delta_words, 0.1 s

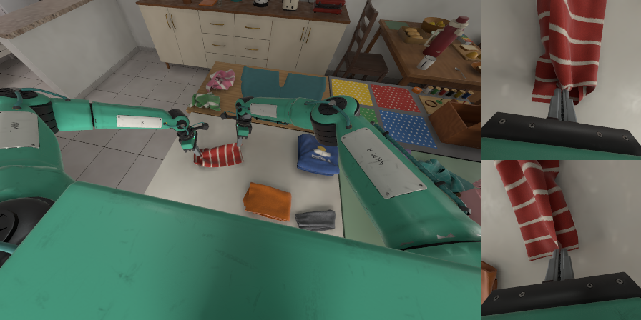R -7 654 502, -16 96 -22, -8 21 97, 2. L -211 662 451, 18 98 -9, 5 -10 -99, 2. Base. Head 12 58. Camera 1501, 0 85 53, 100 0 0

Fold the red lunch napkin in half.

R left 1 down 14 away 8 tipnear 1 close 2 L left 1 down 10 away 6 tipaway 0 close 2 B500500500
